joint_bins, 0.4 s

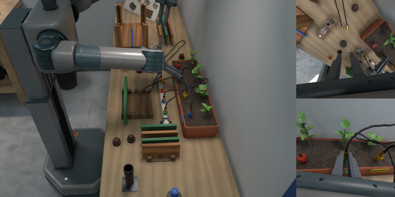R joints 87 5 -118 105 -154 95 124, 688 7 135, 85 -16 -50, -18 -98 1, 13. L joints 94 51 -83 89 -72 100 -87, 608 323 299, -16 -21 -97, 79 -62 0, 28. Torso joints 796. Base. Camera 438 -1171 1055, 4 73 -68, 100 -6 0

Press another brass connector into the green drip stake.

128 128 128 128 128 128 128 0 128 128 128 129 128 128 128 55 128 128 128 128
